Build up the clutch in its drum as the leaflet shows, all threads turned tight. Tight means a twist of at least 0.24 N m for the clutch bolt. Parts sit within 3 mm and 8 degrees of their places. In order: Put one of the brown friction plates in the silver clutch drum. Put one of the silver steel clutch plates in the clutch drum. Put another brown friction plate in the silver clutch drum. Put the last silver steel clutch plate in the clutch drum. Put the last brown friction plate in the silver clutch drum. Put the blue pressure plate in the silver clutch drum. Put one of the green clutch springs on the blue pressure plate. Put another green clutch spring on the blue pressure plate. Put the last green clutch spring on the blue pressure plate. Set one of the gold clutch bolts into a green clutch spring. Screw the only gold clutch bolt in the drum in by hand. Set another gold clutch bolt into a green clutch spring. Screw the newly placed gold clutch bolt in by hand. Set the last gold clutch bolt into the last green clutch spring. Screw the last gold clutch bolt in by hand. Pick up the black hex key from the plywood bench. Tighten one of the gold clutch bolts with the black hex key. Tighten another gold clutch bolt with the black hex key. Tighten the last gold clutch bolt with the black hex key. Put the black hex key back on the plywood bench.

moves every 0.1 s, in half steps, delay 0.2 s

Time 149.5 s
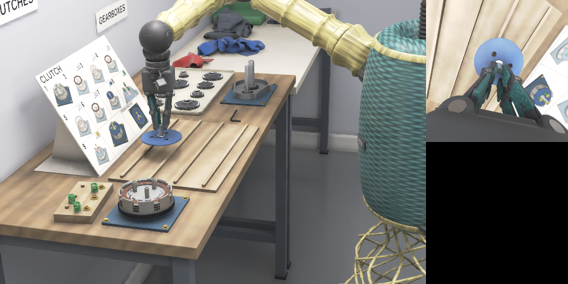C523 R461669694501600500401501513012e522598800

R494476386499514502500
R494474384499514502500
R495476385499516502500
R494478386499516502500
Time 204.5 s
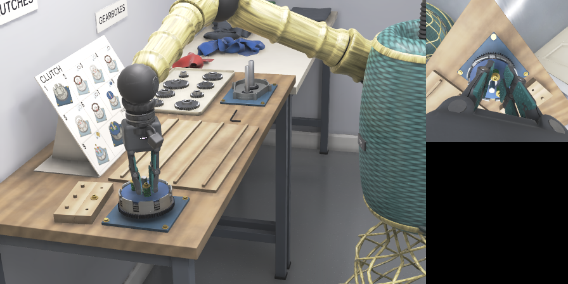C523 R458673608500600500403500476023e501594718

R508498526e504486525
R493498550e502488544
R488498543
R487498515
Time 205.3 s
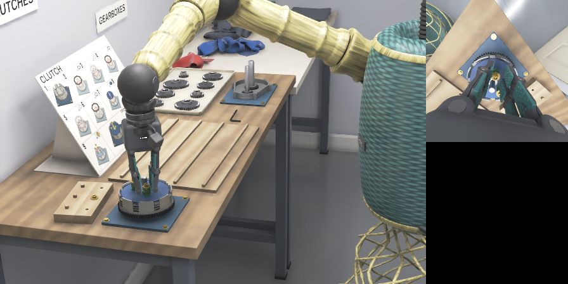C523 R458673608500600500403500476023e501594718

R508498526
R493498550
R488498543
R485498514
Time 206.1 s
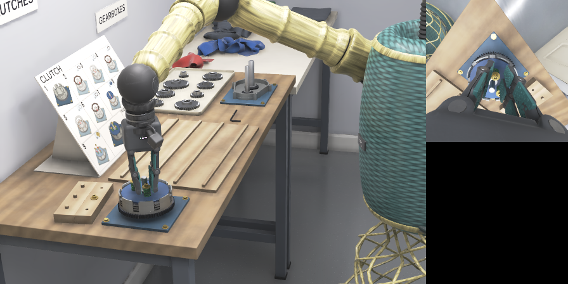C523 R458673608500600500403500476023e501594718

R508498526
R493498550
R489498542
R486498512
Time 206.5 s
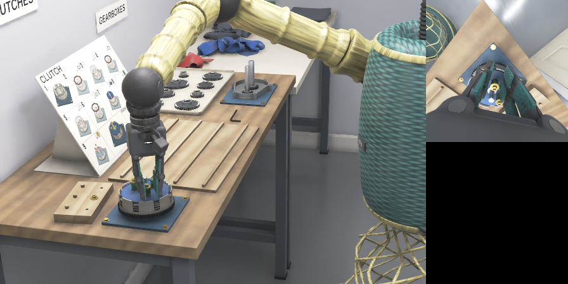C523 R460673604500600500403500476024e501594716

R495500474
R507502450
R514500461
R517500487
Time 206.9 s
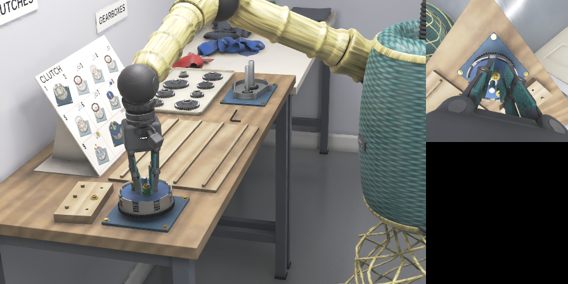C523 R458673608500600500403500476023e501594718

R508498526e504486525
R493498550e502488544
R486498547
R485498521
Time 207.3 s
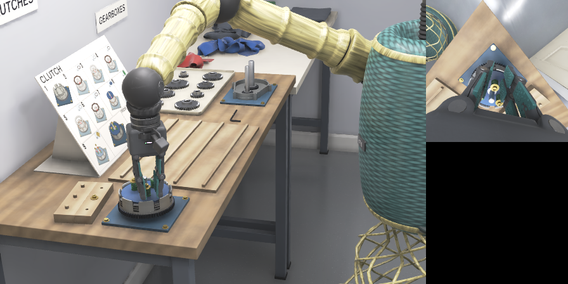C523 R460673604500600500403500476024e501594716

R495500476
R507502450
R509502467
R505500504
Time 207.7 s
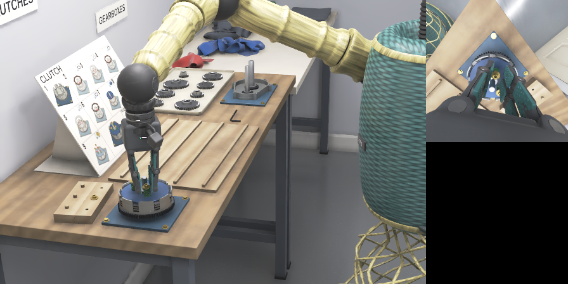C523 R458673608500600500403500476023e501594719

R501494516
R502488504
R503492492
hold
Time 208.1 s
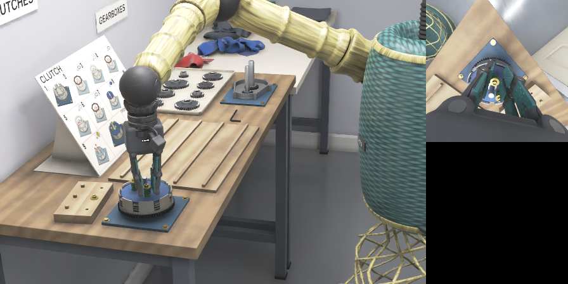C523 R459672606500600500403500476022e501593717

hold
hold
R504500501500478500492
R508500503500454500500
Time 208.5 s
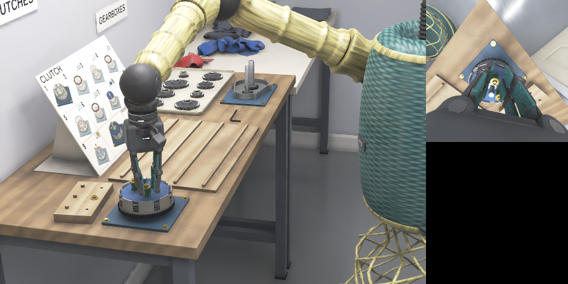C523 R459671605500600500403500476022e501593716

R510500507500430500500
R511502508500410500500
R513502509500400500500
R509502512502406501486
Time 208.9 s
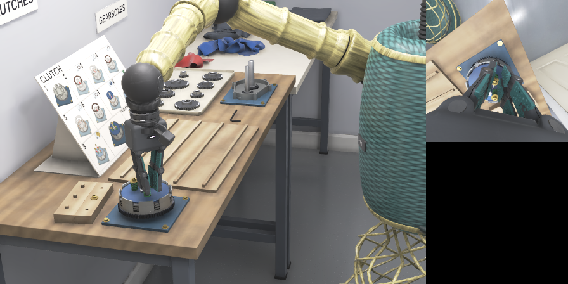C523 R460671606500600500415500447014e500596719

R506500509502440501500
R503500502
hold
R501500498501508498500
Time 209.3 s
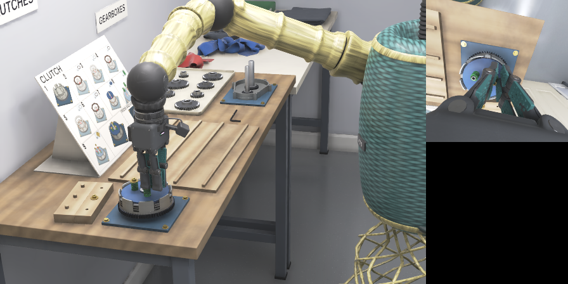C523 R462672608499600500463500407008e497601723

R498500493501542498500e508484489
R493500490498580499500
R491500488499598502500
R487500491500600500500
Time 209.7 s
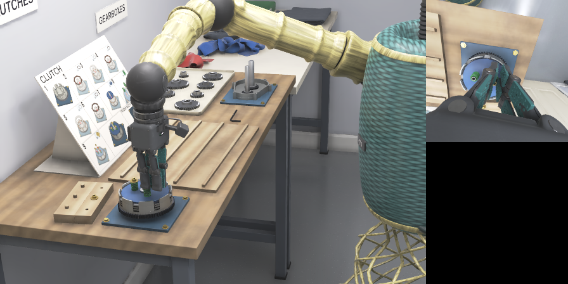C523 R462672608500600500452500412008e498600722

R488500493500600500500
R485500497499600502500e517468480
R486500499499600502500e520464480
R486500502500594500500
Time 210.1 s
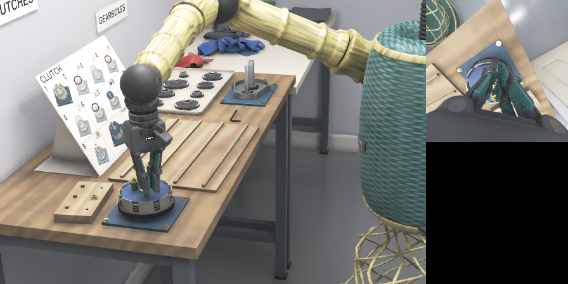C523 R459672605501600501406501467009e501595717

R493500502500558500500
hold
hold
hold
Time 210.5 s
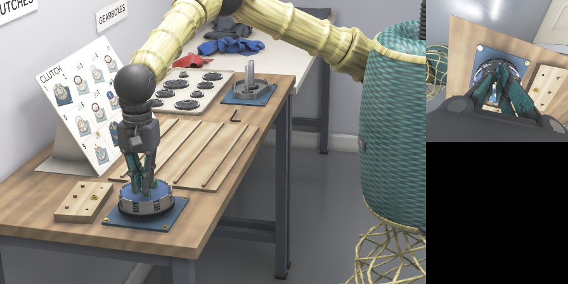C523 R456672605501600500404501528008e504589714

R503500500500500500510
R503500500500500500507
hold
hold
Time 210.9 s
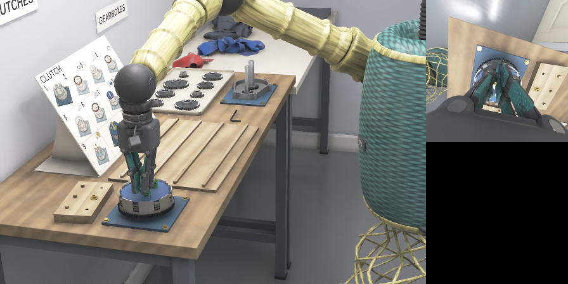C523 R457672605500600500404500530012e504589714

R500494500
R500488500
R500480500
R500474500
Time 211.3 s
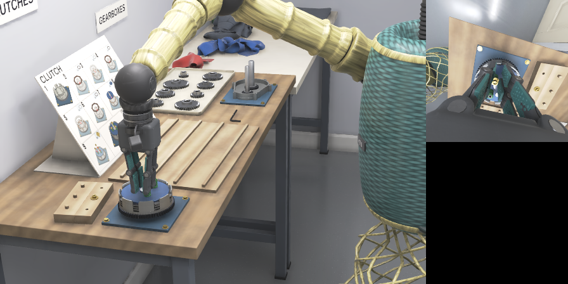C523 R457671605500600500404500529015e504589714

R495474504500498500505
R487482511500494500500
R470488527500486500500
R447488545500478500500
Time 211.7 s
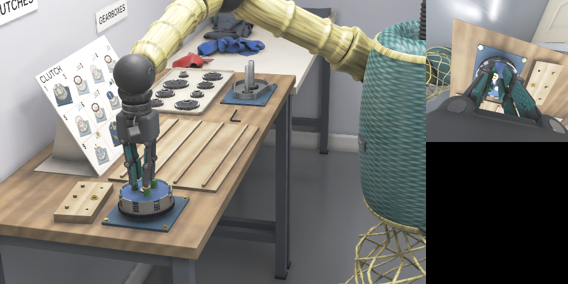C523 R456666606500600500404500528020e505587714

R430492558500472500500
R423502565502468501500
R424522566502466501500
R427540563500466500500
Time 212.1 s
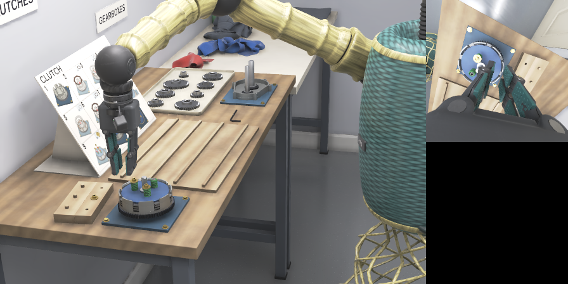C523 R443664616500600500401500511020e502590720

R435552554500468500500
R443552547502472501500
R461542533502478501500
R477530521500486503500
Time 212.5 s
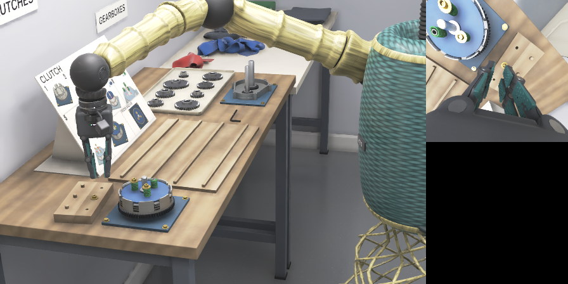C523 R428673629501600500401501485020e498600726

R490516510500492503500
R496506505
R500500500500500500500
hold
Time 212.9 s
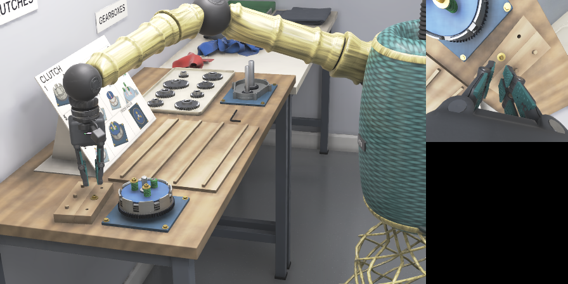C523 R423679633500600500403500476020e495606729

hold
R502502494
R502508487
R503516485
R504522488
